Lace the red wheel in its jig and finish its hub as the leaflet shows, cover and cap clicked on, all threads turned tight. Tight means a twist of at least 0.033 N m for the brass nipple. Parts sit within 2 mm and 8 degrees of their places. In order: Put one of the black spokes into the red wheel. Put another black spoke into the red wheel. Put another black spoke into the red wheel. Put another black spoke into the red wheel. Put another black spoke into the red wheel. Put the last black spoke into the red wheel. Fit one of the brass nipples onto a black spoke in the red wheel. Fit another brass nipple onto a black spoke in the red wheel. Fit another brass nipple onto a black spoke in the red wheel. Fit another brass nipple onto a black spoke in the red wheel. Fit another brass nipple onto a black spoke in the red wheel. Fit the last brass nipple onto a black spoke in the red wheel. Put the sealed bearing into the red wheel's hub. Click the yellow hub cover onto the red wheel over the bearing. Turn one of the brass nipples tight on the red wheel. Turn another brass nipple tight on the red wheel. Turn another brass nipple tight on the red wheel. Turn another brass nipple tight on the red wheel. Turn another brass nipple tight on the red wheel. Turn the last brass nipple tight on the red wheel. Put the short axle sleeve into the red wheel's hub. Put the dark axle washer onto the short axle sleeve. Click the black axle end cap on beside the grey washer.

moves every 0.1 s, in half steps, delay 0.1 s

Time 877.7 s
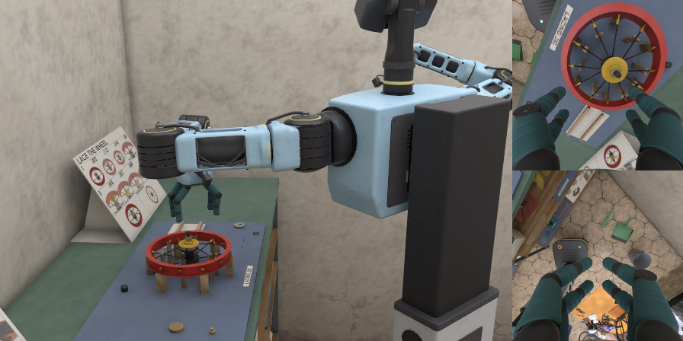C517 R599586640500600500580500561013t519486631i519515631m481515631r481486631e667560619 L461629577497600502406497467077t519545630i519452631m481453631r481547631e455567501

L565528573496618495500t500484483i500515484m500517482r500483482
L563528572496618495500t500487486i500516483m500514484r500486484
L563526572499616494500t500491491i500513487m500511488r500489488
L563528572499616494500t500497497i500509491m500508493r500492493
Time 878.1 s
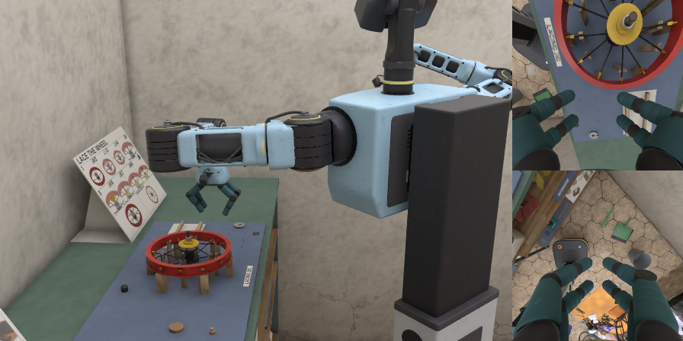C517 R599586640500600500580500561013t519486631i519515631m481515631r481486631e668560619 L472634590501600499407501536043t519528612i519469616m481470614r481530614e458570517

L563528572500616496500t500497498i500503497m500503497r500497497e531510590
L562528574501618494500i500502498m500503498r500497498
L562528574503618495500i500502499m500502499r500498499
L562528574504618493500t500493496i500511494m500511494r500490494
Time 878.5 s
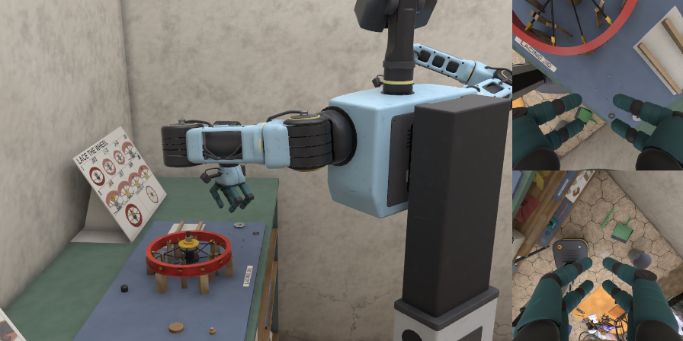C517 R600586640500600500580500561013t519486631i519515631m481515631r481486631e668560619 L481638601503600497445504583034t519524610i519474610m481475610r481525610e462571529

L563528572506618494500t500498499i500503499m500503499r500497499
L563528572507616493500t500501500i500499500m500499500r500501500
L560532570507612493500i500496502r500504502
L548554556506592494500t500502501
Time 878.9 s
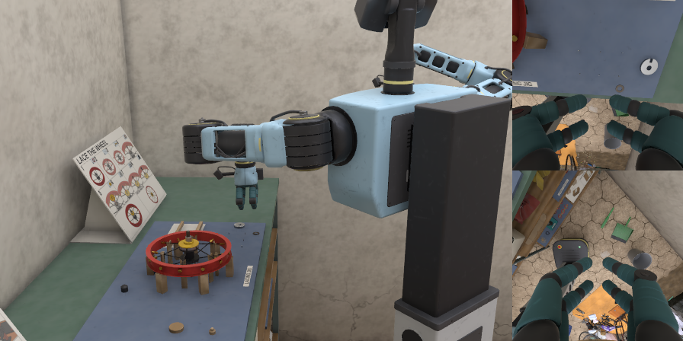C517 R600586640500600500580500561013t519486631i519515631m481515631r481486631e668560619 L493643614505600495512504599026t519521608i519479608m481480608r481520608e471574543

L535574538507566497500
L518578521506536499500
L507566507
L500554500
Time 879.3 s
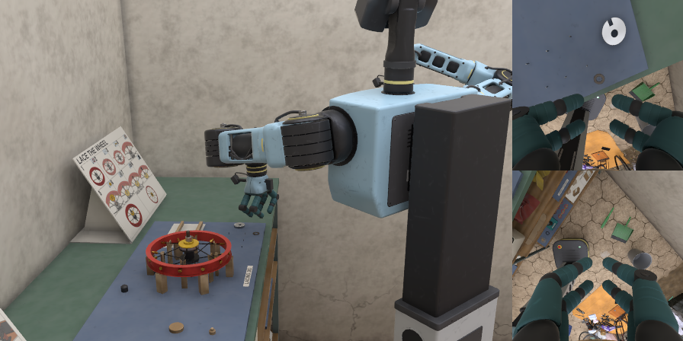C517 R600587640500600500580500561013t519486631i519515631m481515631r481486631e668560619 L500656623506600495555501583030t519523609i519477609m481477609r481523609e482581552

L498544496
L498528496
hold
hold
